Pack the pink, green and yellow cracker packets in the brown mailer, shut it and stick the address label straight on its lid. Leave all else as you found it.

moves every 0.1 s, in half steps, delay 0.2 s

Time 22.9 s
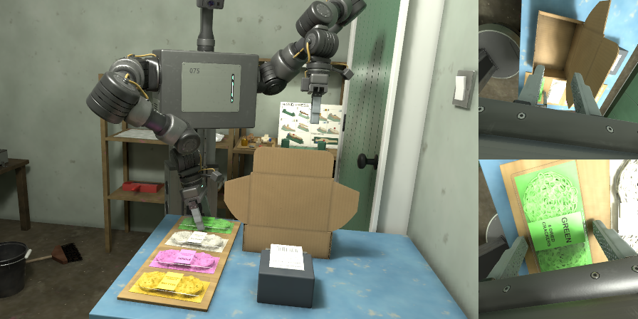C514 R480622531530595496487500401091e424524491 L555539519498599486487486402040e585451583

R500500500
R500500500500500500497
hold
R500500500498500499497
hold
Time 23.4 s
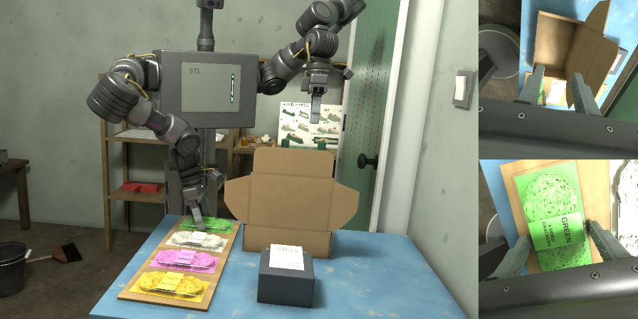C514 R480622531530595496487500401085e424524491 L555539519498599486487486402040e585451583

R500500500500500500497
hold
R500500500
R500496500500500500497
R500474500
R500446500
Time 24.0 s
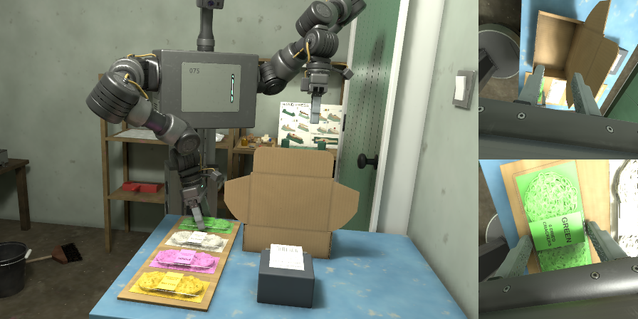C514 R480622531531595496487500401080e424524491 L555539519498599486487486402040e585451583

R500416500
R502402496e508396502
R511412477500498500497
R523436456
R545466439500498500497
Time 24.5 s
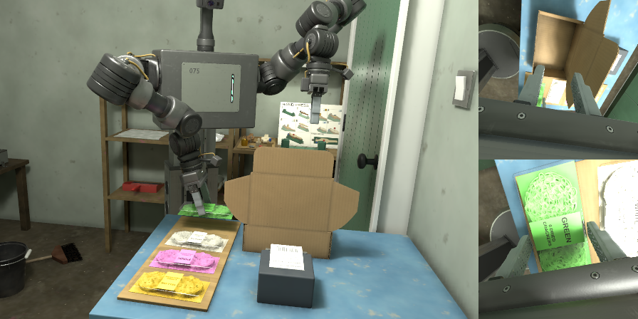C514 R480608531531595496487500401079e425510491 L555539519498599486487486402040e585451583

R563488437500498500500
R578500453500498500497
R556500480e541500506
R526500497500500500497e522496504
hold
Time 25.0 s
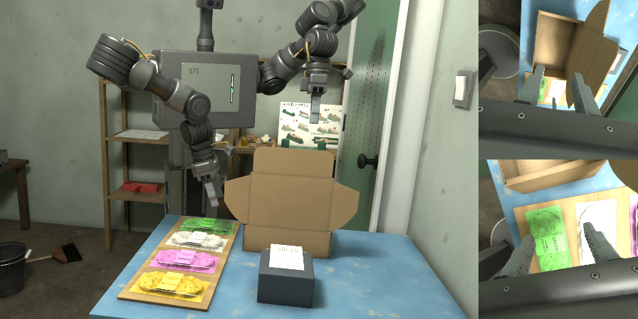C514 R492599518531595497489500401070e426501492 L555539519498599486487486402040e585451583

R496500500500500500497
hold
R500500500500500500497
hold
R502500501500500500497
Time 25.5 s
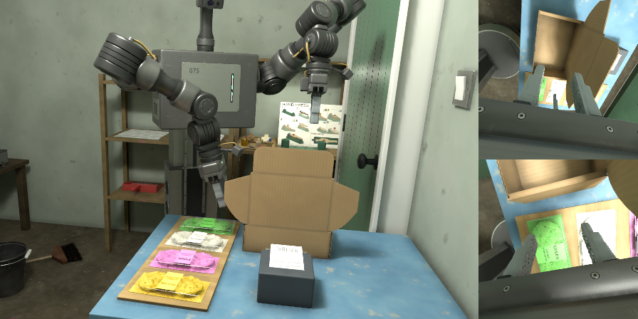C514 R495599518531595497489500401064e429501492 L555539519498599486487486402040e585451583

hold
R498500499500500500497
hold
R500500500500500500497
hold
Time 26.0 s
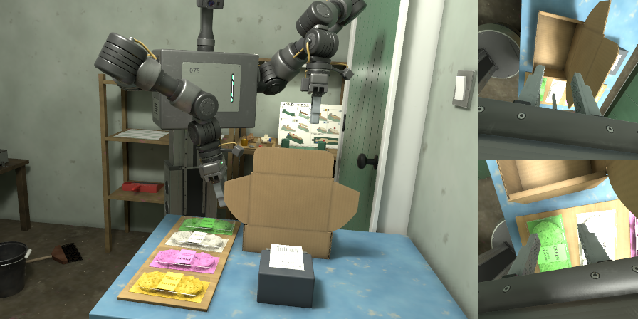C514 R495599518531595497489500401055e429501492 L555539519498599486487486402040e585451583

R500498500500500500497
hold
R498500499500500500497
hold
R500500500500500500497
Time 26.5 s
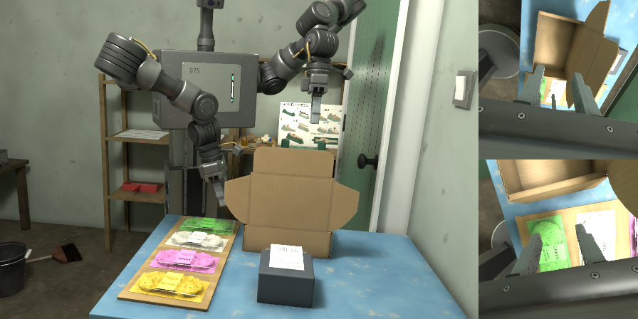C514 R495599518530595497489500401049e429501492 L555539519498599486487486402040e585451583

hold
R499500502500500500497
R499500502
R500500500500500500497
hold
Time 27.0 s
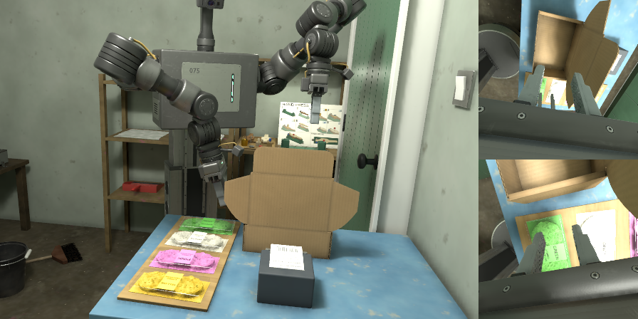C514 R495599518530595497489500401040e429501492 L555539519498599486487486402040e585451583

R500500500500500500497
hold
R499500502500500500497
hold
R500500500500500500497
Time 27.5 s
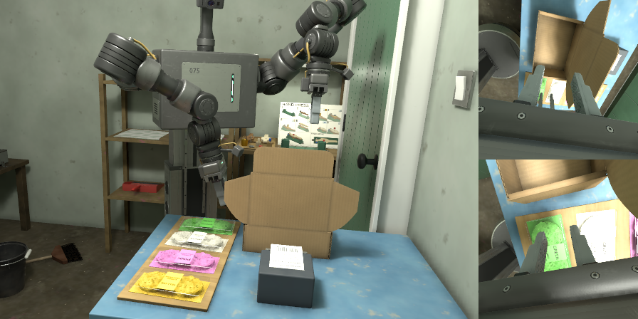C514 R495599518530595497489500401034e429501492 L555539519498599486487486402040e585451583

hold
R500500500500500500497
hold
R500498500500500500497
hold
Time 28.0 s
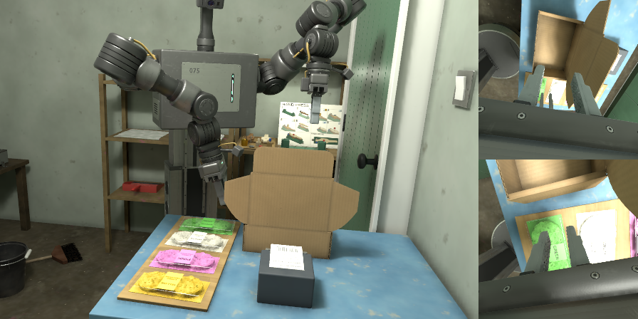C514 R495599518530595497489500401025e429501492 L555539519498599486487486402040e585451583

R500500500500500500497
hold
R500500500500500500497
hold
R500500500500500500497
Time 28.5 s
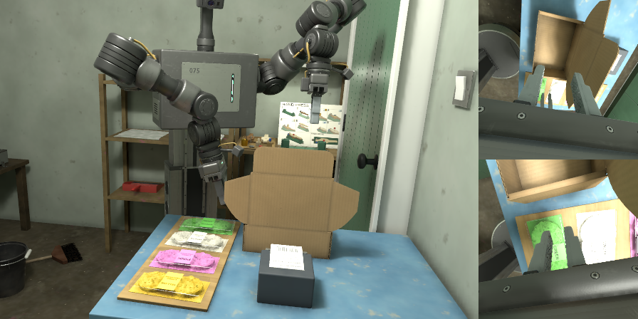C514 R495599518530595497489500401019e429501492 L555539519498599486487486402040e585451583

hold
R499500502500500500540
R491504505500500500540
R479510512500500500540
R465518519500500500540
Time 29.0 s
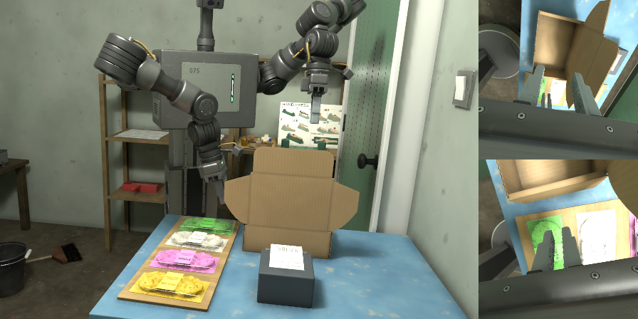C514 R495599518530595497489500401013e429501492 L555539519498599486487486402040e585451583

R454524527500500500540
R449528529500502500540
R446528530500502500540
R446530530500500500533
R449528529500500500500e476528495
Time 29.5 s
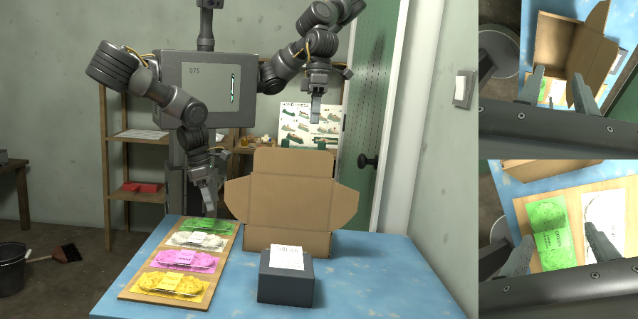C514 R485604523530595497488500401080e424505491 L555539519498599486487486402040e585451583

R455526525
R461520521
R473512514
R488506507
hold
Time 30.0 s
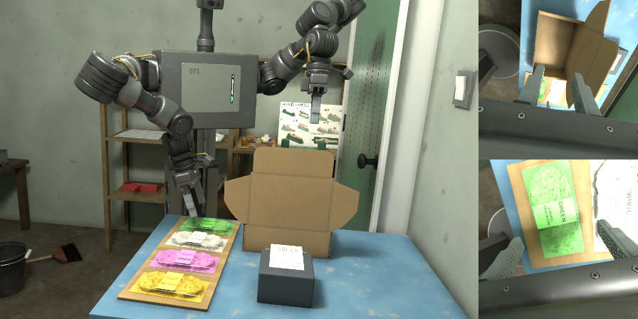C514 R474611529531595497488500401106e418512490 L555539519498599486487486402040e585451583

hold
R521522497500500500497
R540544495
R545556495
R533550496500500500497
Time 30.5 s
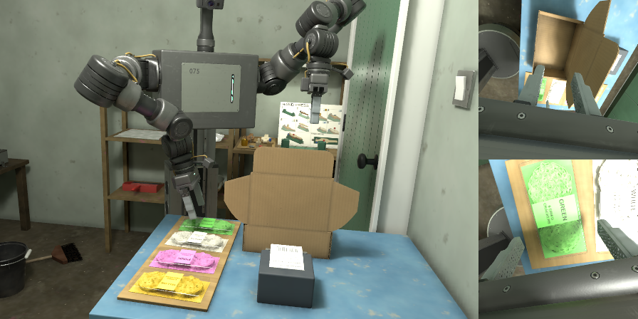C514 R475613529530595497488500401104e418514490 L555539519498599486487486402040e585451583

R517534497
R504514500498500499497
hold
R499500502500500500497
hold
